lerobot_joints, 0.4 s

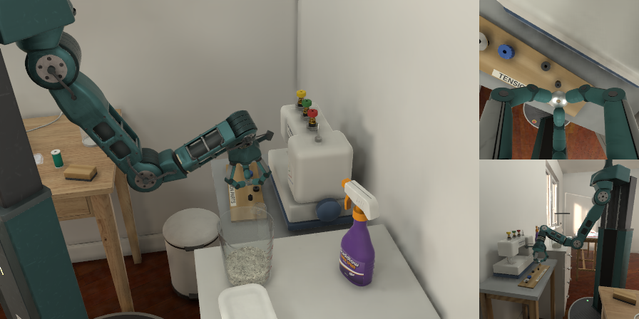R joints 40 20 97 42 -103 108, 452 -215 68, 8 -4 -100, -71 -71 -3, 25, tips 0 -21 136, 17 10 136, -18 10 136. Torso joints 626. Base. Camera -475 -979 909, 64 55 -53, 62 -78 -5
{"j1.pos": 40.0, "j2.pos": 19.5, "j3.pos": 97.0, "j4.pos": 42.2, "j5.pos": -102.9, "j6.pos": 108.3, "grip.pos": 17, "thumb_x.pos": 0.0, "thumb_y.pos": -21.4, "thumb_z.pos": 136.2, "index_x.pos": 17.3, "index_y.pos": 10.0, "index_z.pos": 136.0, "middle_x.pos": -17.6, "middle_y.pos": 10.2, "middle_z.pos": 136.0, "t1.pos": 626.4, "forward.pos": 0.0, "left.pos": 0.0, "turn_left.pos": 0.0}

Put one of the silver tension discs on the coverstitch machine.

{"j1.pos": 42.9, "j2.pos": 12.0, "j3.pos": 117.1, "j4.pos": 43.1, "j5.pos": -98.2, "j6.pos": 115.4, "grip.pos": 7, "thumb_x.pos": 0.0, "thumb_y.pos": -19.3, "thumb_z.pos": 134.7, "index_x.pos": 13.5, "index_y.pos": 8.1, "index_z.pos": 134.0, "middle_x.pos": -13.7, "middle_y.pos": 7.2, "middle_z.pos": 133.6, "t1.pos": 626.4, "forward.pos": -0.2, "left.pos": 0.0, "turn_left.pos": 0.0}
